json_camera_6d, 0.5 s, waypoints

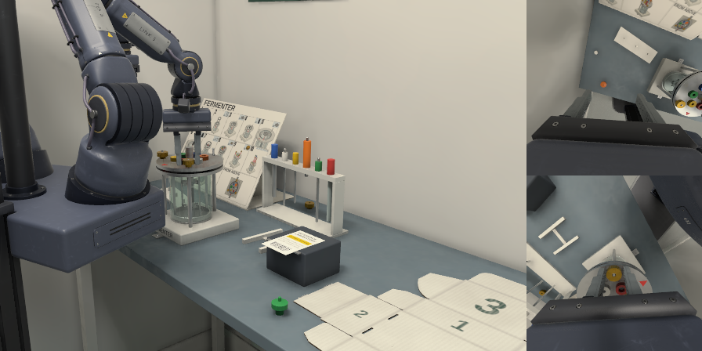R -181 -38 1329, 0 96 27, -99 4 -16, 32. L -400 -220 1569, 0 96 28, 80 17 -58, 82. Base. Camera 1290, 0 -96 -27
{"right": {"position": [-0.181, -0.038, 1.329], "rotation": [0.163, 0.271, -0.949, -0.987, 0.041, -0.158], "gripper": 0.032}, "left": {"position": [-0.400, -0.220, 1.569], "rotation": [0.601, -0.218, 0.769, 0.799, 0.168, -0.577], "gripper": 0.082}, "base": [0.000, 0.000, 0.000]}

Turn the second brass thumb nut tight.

{"right": {"position": [-0.181, -0.038, 1.329], "rotation": [0.956, 0.082, -0.281, -0.293, 0.259, -0.921], "gripper": 0.032}, "left": {"position": [-0.400, -0.220, 1.569], "rotation": [0.601, -0.218, 0.769, 0.799, 0.169, -0.577], "gripper": 0.082}, "base": [0.000, 0.000, 0.000]}
